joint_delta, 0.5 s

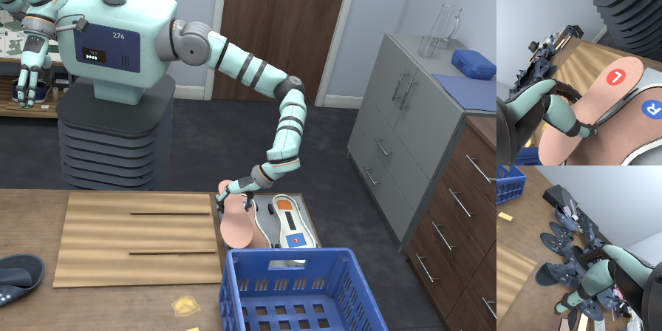R joints 136 47 -98 101 -111 84 -122, 496 -15 411, 0 0 -100, 100 0 0, 81, tips 13 -10 103, 18 89 104, 3 90 105. L joints 4 76 -5 93 137 -85 -54, 380 437 93, 1 -1 -100, -26 97 -1, 54, tips 13 -6 104, 18 -71 105, 3 -74 105. Torso joints 241. Base. Camera 1394 432 961, -81 2 -58, -9 98 16

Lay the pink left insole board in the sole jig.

L482517537275620340360485t500487499i500508499m500505499
